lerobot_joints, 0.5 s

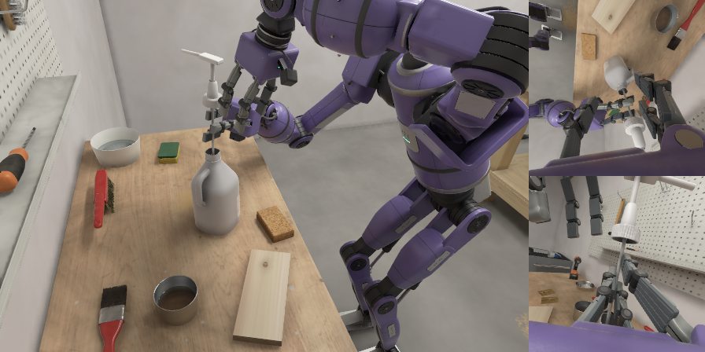R joints 52 33 -12 123 -138 26 1, 634 28 306, 66 71 25, 72 -69 7, 4. L joints 164 76 -110 102 -55 74 172, 566 100 373, 23 -24 -94, 86 50 8, 74. Torso joints 421. Camera 728 826 732, -22 -79 -58, -97 26 1
{"right_j1.pos": 52.4, "right_j2.pos": 33.0, "right_j3.pos": -12.5, "right_j4.pos": 122.6, "right_j5.pos": -138.4, "right_j6.pos": 26.4, "right_j7.pos": 0.6, "right_grip.pos": 3, "left_j1.pos": 163.7, "left_j2.pos": 75.9, "left_j3.pos": -110.2, "left_j4.pos": 102.3, "left_j5.pos": -54.6, "left_j6.pos": 74.1, "left_j7.pos": 172.0, "left_grip.pos": 58, "t1.pos": 421.5}

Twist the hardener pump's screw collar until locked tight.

{"right_j1.pos": 48.1, "right_j2.pos": 26.5, "right_j3.pos": -11.8, "right_j4.pos": 123.5, "right_j5.pos": -146.8, "right_j6.pos": 25.0, "right_j7.pos": -1.0, "right_grip.pos": 0, "left_j1.pos": 164.2, "left_j2.pos": 54.2, "left_j3.pos": -118.6, "left_j4.pos": 81.6, "left_j5.pos": -45.0, "left_j6.pos": 82.6, "left_j7.pos": 172.3, "left_grip.pos": 58, "t1.pos": 421.8}
